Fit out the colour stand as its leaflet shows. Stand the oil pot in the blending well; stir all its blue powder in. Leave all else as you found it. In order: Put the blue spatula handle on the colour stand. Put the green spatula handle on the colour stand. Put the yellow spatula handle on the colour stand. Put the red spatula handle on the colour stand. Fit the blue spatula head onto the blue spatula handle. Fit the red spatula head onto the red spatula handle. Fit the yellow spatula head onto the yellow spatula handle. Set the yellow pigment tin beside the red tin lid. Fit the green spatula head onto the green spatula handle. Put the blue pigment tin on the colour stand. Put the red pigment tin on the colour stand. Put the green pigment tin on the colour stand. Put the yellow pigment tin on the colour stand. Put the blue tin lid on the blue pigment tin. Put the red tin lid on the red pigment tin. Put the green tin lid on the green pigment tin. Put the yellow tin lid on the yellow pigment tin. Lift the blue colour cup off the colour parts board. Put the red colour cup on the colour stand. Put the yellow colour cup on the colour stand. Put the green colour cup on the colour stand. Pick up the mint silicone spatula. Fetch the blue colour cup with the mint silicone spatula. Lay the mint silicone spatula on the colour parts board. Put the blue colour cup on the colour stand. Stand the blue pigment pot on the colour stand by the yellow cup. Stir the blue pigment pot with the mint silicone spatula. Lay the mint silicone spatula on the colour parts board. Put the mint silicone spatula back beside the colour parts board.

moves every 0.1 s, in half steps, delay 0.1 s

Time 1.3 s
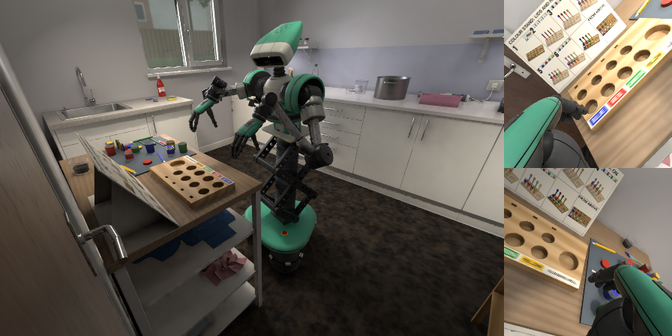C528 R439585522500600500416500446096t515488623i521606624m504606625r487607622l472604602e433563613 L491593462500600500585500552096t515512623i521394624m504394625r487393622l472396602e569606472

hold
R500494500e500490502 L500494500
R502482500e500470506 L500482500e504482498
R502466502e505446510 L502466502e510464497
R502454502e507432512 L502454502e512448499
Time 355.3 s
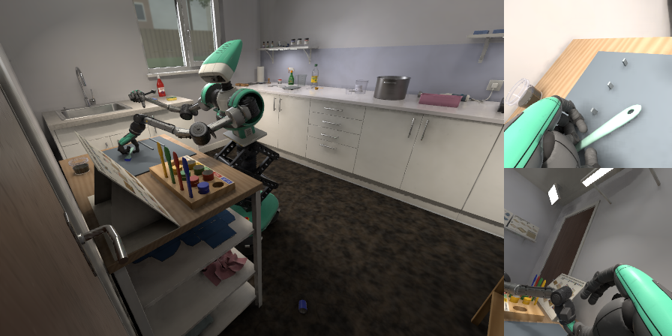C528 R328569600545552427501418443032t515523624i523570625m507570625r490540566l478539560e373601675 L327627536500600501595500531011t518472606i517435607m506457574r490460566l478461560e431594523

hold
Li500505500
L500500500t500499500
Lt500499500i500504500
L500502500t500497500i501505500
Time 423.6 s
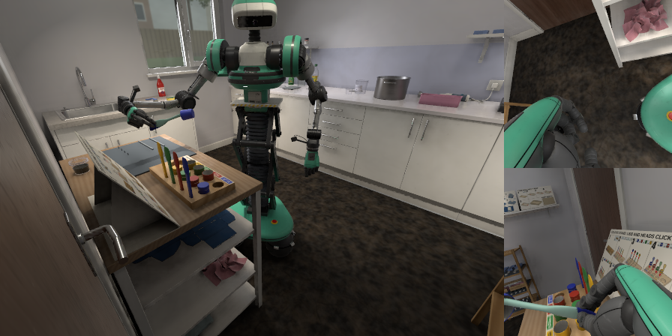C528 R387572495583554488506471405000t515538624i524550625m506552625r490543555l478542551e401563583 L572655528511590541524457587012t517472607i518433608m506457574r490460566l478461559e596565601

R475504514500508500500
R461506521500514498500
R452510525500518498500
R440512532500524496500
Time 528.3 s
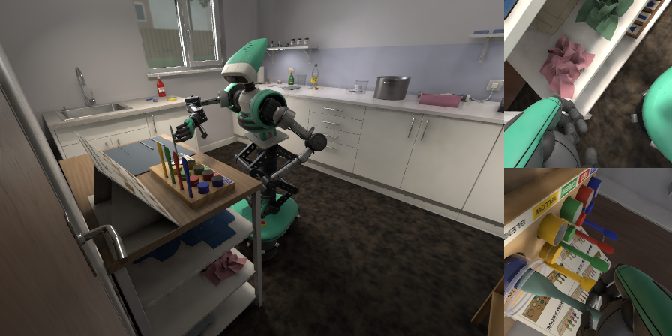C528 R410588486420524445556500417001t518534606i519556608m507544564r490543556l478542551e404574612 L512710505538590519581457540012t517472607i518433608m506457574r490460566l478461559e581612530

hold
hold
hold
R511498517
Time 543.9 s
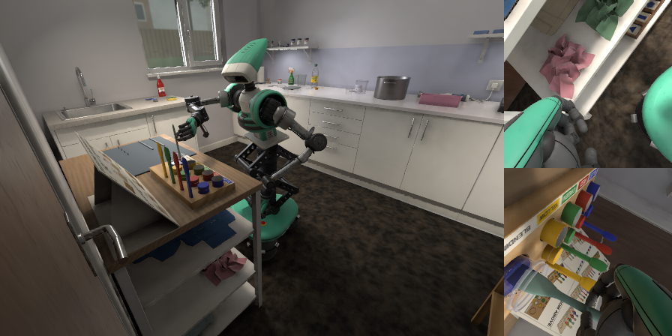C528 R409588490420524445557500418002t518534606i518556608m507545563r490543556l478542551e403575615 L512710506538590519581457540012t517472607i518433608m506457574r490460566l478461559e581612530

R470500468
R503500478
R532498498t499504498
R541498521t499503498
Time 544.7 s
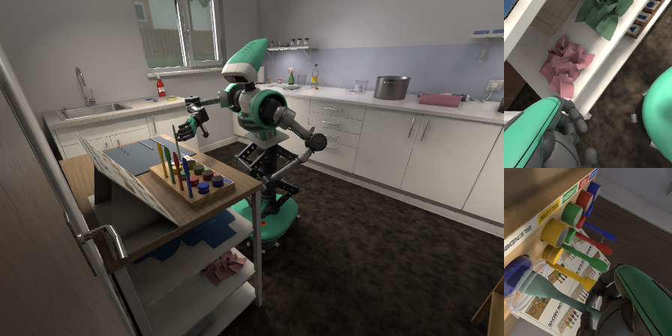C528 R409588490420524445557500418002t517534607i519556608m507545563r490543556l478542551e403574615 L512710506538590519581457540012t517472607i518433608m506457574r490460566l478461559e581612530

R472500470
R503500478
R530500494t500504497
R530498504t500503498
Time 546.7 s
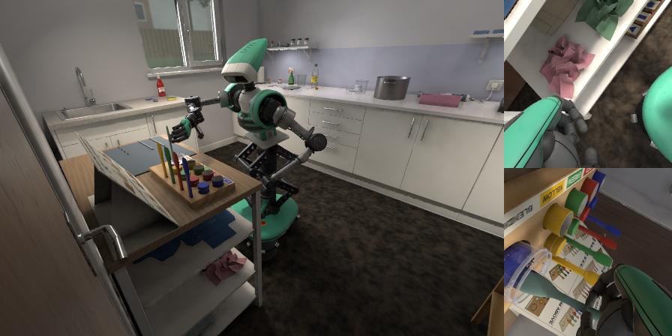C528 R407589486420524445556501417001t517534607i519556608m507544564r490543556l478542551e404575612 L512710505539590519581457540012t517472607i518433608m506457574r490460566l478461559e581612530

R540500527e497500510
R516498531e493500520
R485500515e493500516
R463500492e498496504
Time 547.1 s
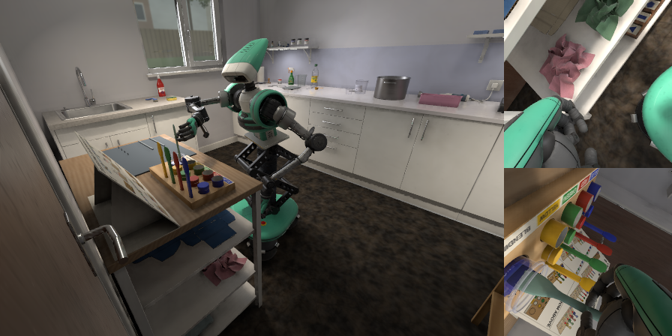C528 R411588491420523445557501418001t517534607i519556608m507544564r490543556l478542551e403575615 L512710506538590519581457540012t517472607i518433608m506457574r490460566l478461559e581612530

R460500473e503496488
R482498471e507496480
R517500487e507502484
R539498507e502504496
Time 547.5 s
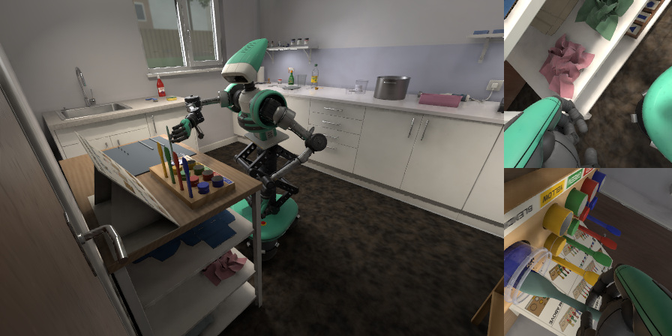C528 R407589486420524445556501417001t517534607i519556608m507544564r490543556l478542551e404574612 L512710505539590519581457540012t517472607i518433608m506457574r490460566l478461559e581612530

R540498527e497504510
R516502531e493504518
R483498515t500504497e493498518
R463498492m500501499e498496504
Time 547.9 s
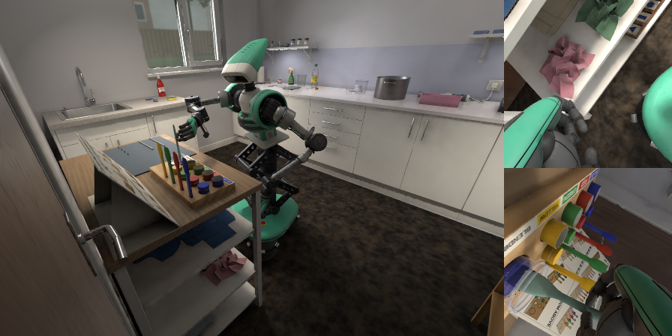C528 R411588491420523445557501418001t517534607i519556608m507544564r490543556l478542551e403575615 L512710505538590519581457540012t517472607i518433608m506457574r490460566l478461559e581612530

R462500472t500503498e503496488
R482498471e509496477
R515500485e507500484
R537498508e502502496
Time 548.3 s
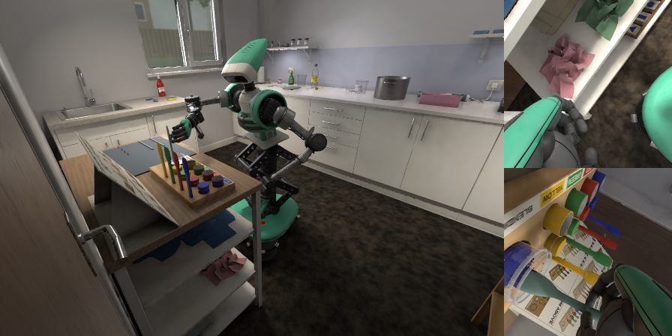C528 R407588486420523445556501417002t518534606i519556608m507545563r490543556l478542551e404574612 L512710505539590519581457540012t517472607i518433608m506457574r490460566l478461559e581612530

R542500527m500500501e497506510
R518500531e493504520
R485498517t500504497e493498518
R464500494t500503498e498496504
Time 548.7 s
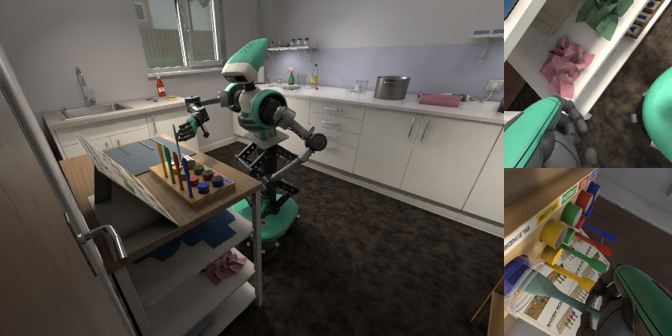C528 R411588491420523445557501418002t518534606i519556608m507545564r490543556l478542551e403575615 L512710505538590519581457540012t517472607i518433608m506457574r490460566l478461559e581612530

R460500473e503496488
R482498469e507496482
R515500485t500504497e507502482
R537498508t500503498m500500499e502504496
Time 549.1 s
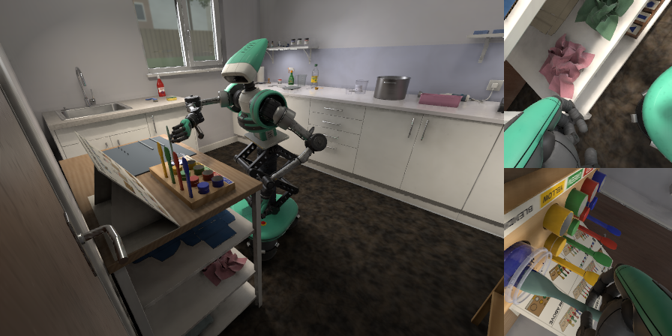C528 R407589486420524445556501417002t518534606i519556608m507545564r490543556l478542551e404574612 L512710505539590519581457540012t517472607i518433608m506457574r490460566l478461559e581612530

R540500527e497506510
R518500531e493502520
R485498515t500504497e493498518
R463500492t500503498e498496504
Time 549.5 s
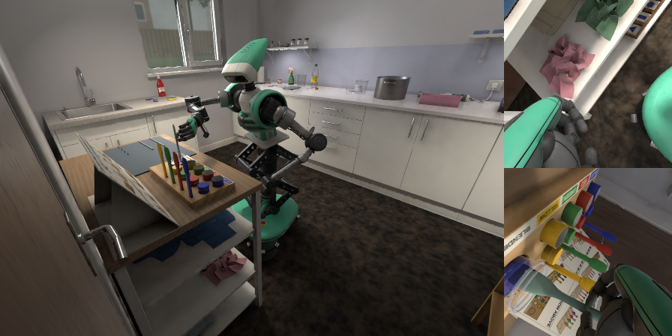C528 R411588491420523445557501418002t518534606i519556608m507545563r490543556l478542551e403575615 L512710506538590519581457540012t517472607i518433608m506457574r490460566l478461559e581612530

R460500473e503496488
R482498471m500500501e507496480
R517500487e507502484
R539498507e502504496
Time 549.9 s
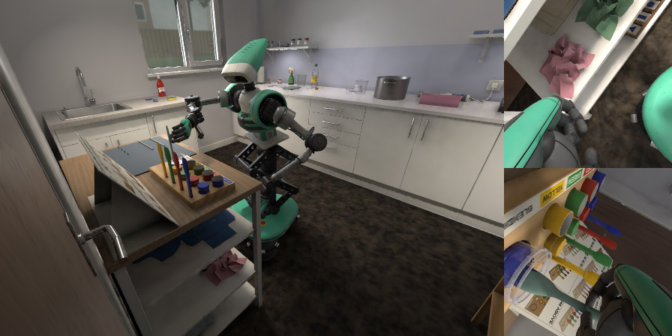C528 R407589486420524445556501417002t518534606i519556608m507545563r490543556l478542551e404574612 L512710505539590519581457540012t517472607i518433608m506457574r490460566l478461559e581612530

R540498527e497504510
R516500531e493504520
R483500515t500504497e493498518
R463500492t500503498m500500499
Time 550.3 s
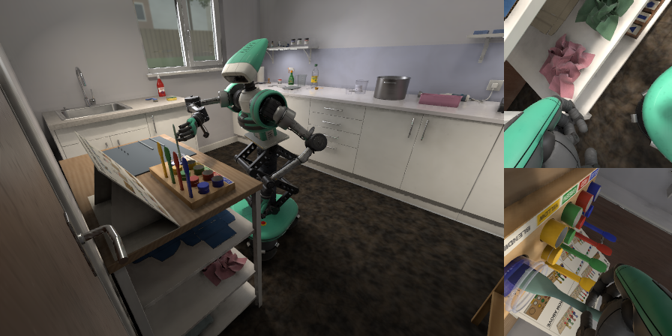C528 R411588491420523445557501418002t518534606i519556608m507545564r490543556l478542551e403575615 L512710505538590519581457540012t517472607i518433608m506457574r490460566l478461559e581612530

R460500473
R482496471
R517498485
R534500502
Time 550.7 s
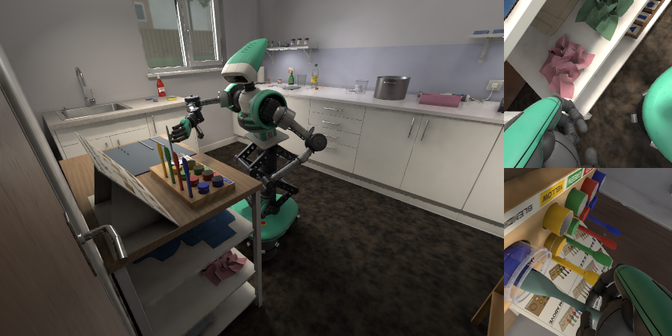C528 R407589486420524445556501417002t518534606i519556608m507545563r490543556l478542551e404574612 L512710505539590519581457540012t517472607i518433608m506457574r490460566l478461559e581612530

R524500504m500500501
hold
hold
hold
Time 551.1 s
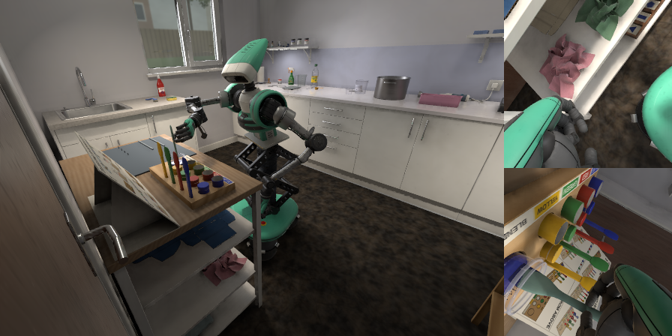C528 R410589486420524445556501417002t518534606i519556608m507545564r490543556l478542551e404575612 L512710505539590519581457540012t517472607i518433608m506457574r490460566l478461559e581612530

hold
hold
hold
hold
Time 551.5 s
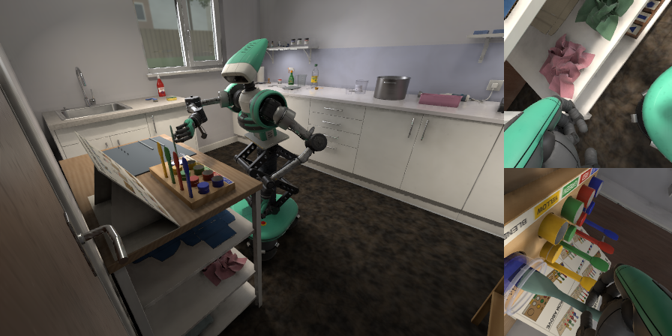C528 R410589486420523445556501417002t518534606i519556608m507545564r490543556l478542551e404575612 L512710505538590519581457540012t517472607i518433608m506457574r490460566l478461559e581612530

hold
R499492508
R495484512
R495474510
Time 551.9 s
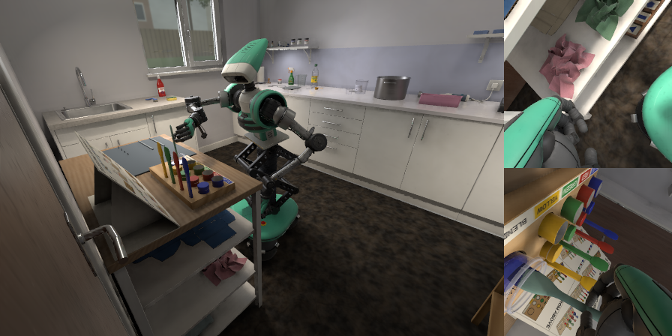C528 R409587488420523445557501418002t518534606i519556608m507545564r490543556l478542551e404574613 L512710505538590519581457540012t517472607i518433608m506457574r490460566l478461559e581612530

R496468504
R500458502
R500452500
R500448500e502462500
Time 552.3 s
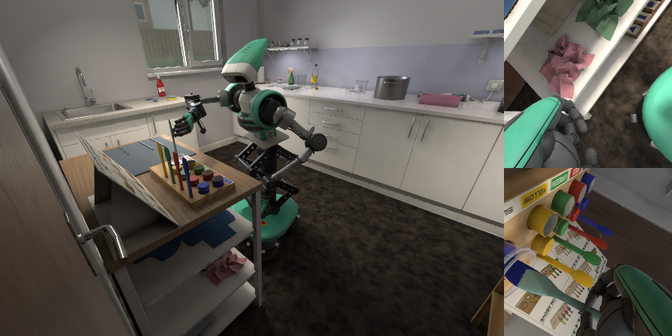C528 R409580488420523445557501418002t518534606i519556608m507545564r490543556l478542551e403569614 L512710505538590519581457540012t517472607i518433608m506457574r490460566l478461559e581612530

R500450500e502464500
R500454502e502468500
R500464502e502478498
R500472500e502482500
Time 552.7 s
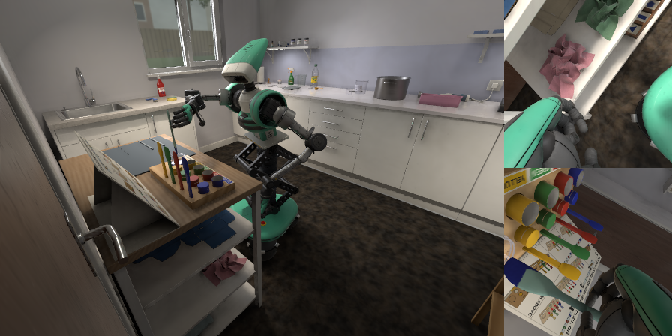C528 R409571488420524445556501417002t518534606i519556608m507545564r490543556l478542551e404563614 L512710505538590519581457540012t517472607i518433608m506457574r490460566l478461559e581612530

R500480500e502488500
Re500494500
hold
R500500500
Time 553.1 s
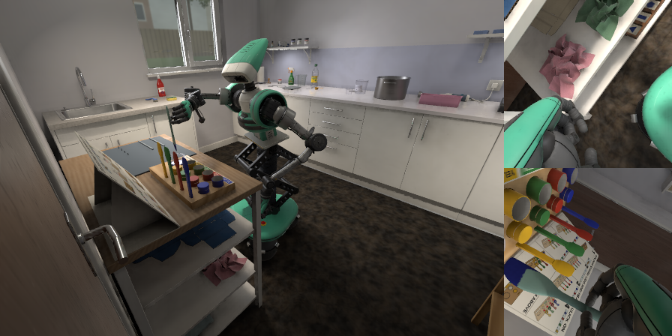C528 R409569488420524445556501417002t518534606i519556608m507545564r490543556l478542551e404562613 L512710506539590519581457540012t517472607i518433608m506457574r490460566l478461559e581612530

hold
hold
hold
hold
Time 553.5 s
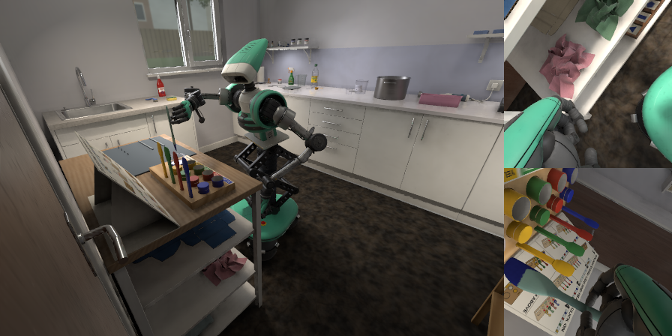C528 R409568488420523445556501417002t518534606i519556608m507545564r490543556l478542551e404561613 L512710505538590519581457540012t517472607i518433608m506457574r490460566l478461559e581612530

R500500502
R498500502498502500500 B500499502
R496498504 B501498504
R496498506500502500500 B501498506
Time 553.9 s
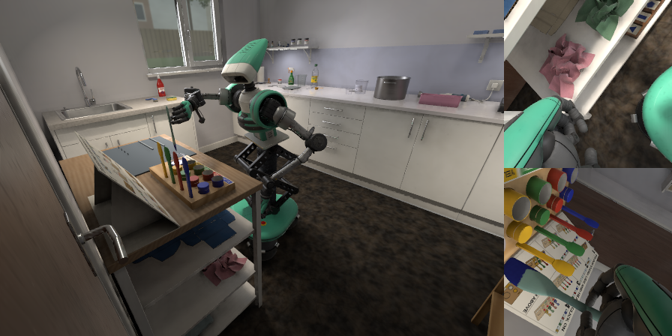C528 R409568488419523445556500417002t518534606i519556608m507545564r490543556l478542551e403562613 L513710506538590520581457540012t517472607i518433608m506457574r490460566l478461559e581612531

R495498508500502500500 B502498507
R494500506500504500500 B502497508
R493500509500504500500 B502496510
R489500511500506500500 B502495512
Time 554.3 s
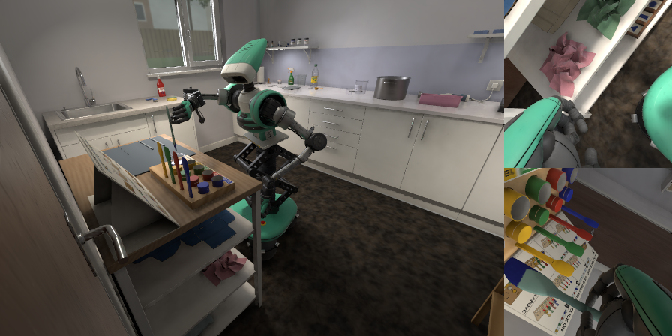C528 R409568488420523445556500417002t518534606i519556608m507545564r490543556l478542551e402562613 L513710506538590520580457542012t517472607i518433608m506457574r490460566l478461559e581612533

R489498515500506500500 B502495513
R491498515500506500500 B503494514
R489500515500506500500 B503494515
R487500515500506500500 B504493517
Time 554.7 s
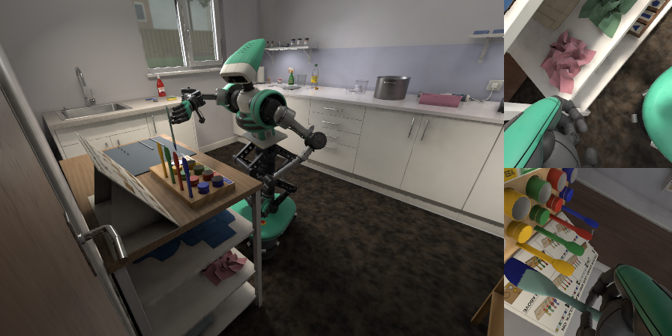C528 R409568489419523445556500417002t518534606i519556608m507545564r490543556l478542551e398562611 L515710508537590522578457545012t517472607i518433608m506457574r490460566l478461559e582612537

R483500517500508500500 B504493518
R485498519500508500500 B504493520
R485500519500508500500 B504493521
R485500519500508500500 B504492522
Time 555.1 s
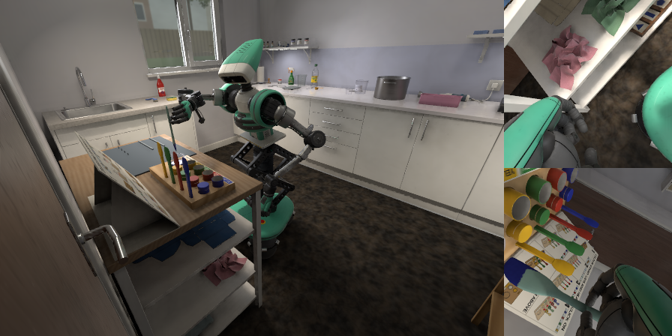C528 R409568488420523445556500417002t518534606i519556608m507545564r490543556l478542551e394562609 L517710510536590524576457549012t517472607i518433608m506457574r490460566l478461559e582612543

R485500519500510500500 B504491522
R481498521500510500500 B504491523
R481498523500510500500e495492514 B505491524
R481500523500510500500 B505490525
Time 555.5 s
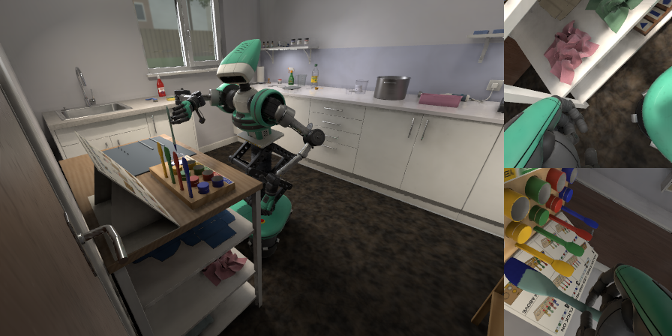C528 R409568488420523445556500417002t518534606i519556608m507545564r490543556l478542551e389562606 L520710513534590526572457554012t517472607i518433608m506457574r490460566l478461559e583612550

R481500523502510500500 B505490525
R479500523502510500500 B505490525
R480498525500512500500 B506490526
R481500523500512500500 B506490527
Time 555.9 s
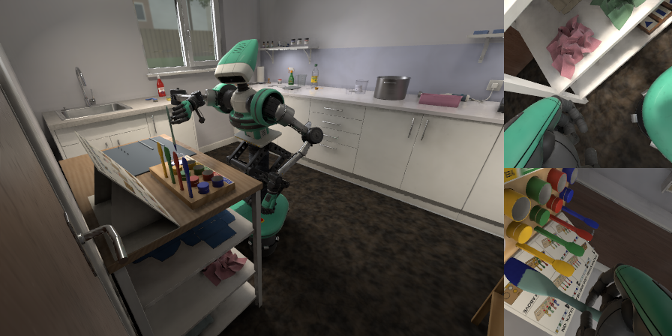C528 R409568488420523445556501417002t518534606i519556608m507545564r490543556l478542551e384562603 L522710516532590528568457559012t517472607i518433608m506457574r490460566l478461559e582612558

R479498523500512500500 B506490527
R479498523500510500500 B505490526
R482498525500510500500 B505489527
R480500525500510500500 B505490527
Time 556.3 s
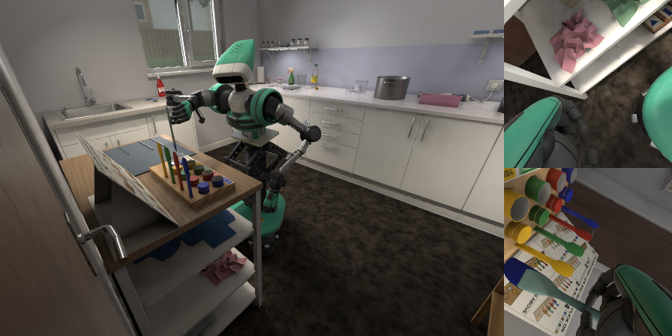C528 R409568488420523445557501418002t518534606i519556608m507545564r490543556l478542551e378562598 L524710520530590531564457564012t517472607i518433608m506457574r490460566l478461559e581612565

R482500525500512500500 B506490526
R479500523500512500500 B505490525
R481498523500510500500 B505490526
R479498523500510500500e493492514 B505490526
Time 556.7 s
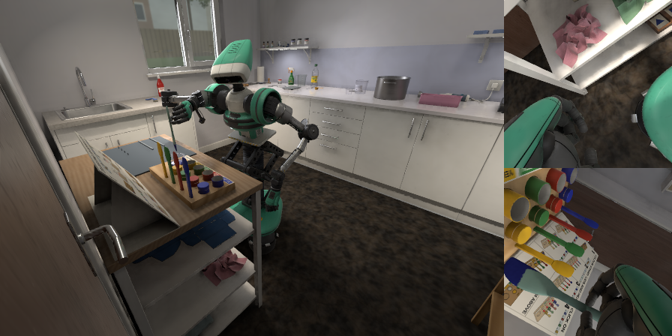C528 R409568488420523445556500417002t518534606i519556608m507545564r490543556l478542551e373562593 L526710523528590533559457568012t517472607i518433608m506457574r490460566l478461559e580612573

R483498523500510500500 B505490525
R483500521500510500500 B505491524
R481500521500510500500 B505491523
R485500519500510500500 B505491522
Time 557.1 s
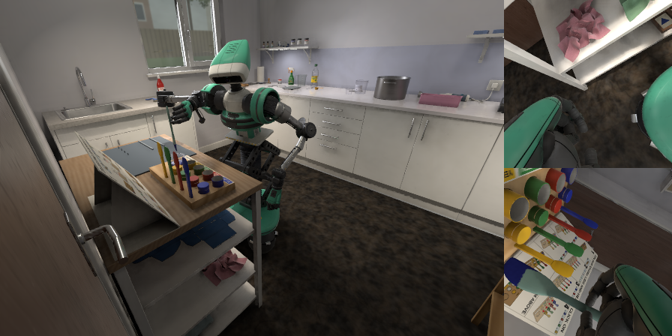C528 R409568488420523445557500418002t518534606i519556608m507545564r490543556l478542551e369561589 L528710527525590535554457572012t517472607i518433608m506457574r490460566l478461559e578612580

R483500519500510500500 B504492521
R483500521500508500500 B504493520
R487500517502508500500 B504493519
R489500515502508500500 B504493518
